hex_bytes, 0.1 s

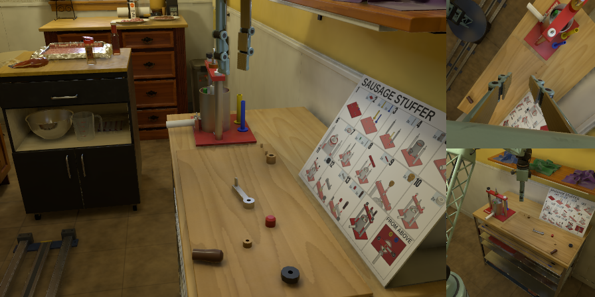R 25 219 1016, 0 100 1, 75 -1 66, 53. Base. Camera 1378, 0 41 91, 100 1 0

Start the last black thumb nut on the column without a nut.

71274684680B7FD6BFB39800800800
